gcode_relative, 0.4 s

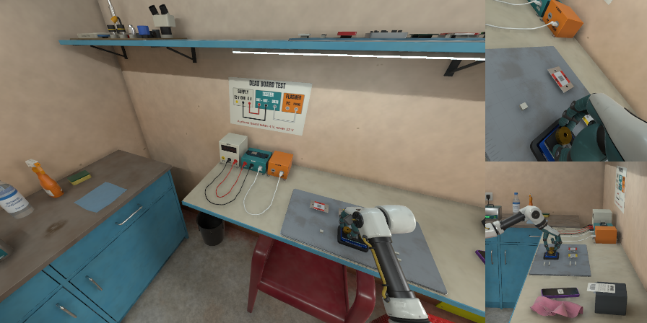R 523 -376 49, 0 -1 -100, 100 4 0, 28, tips 15 26 124, 24 68 125, 6 69 126, -10 41 66, -21 39 59. Base. Camera 83 -1 653, 82 4 -56, 4 -100 0

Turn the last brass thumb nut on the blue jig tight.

G91 G1 X0.5 Y-0.4 Z0.1 A-0.2 B0.0 C42.7 S28.1
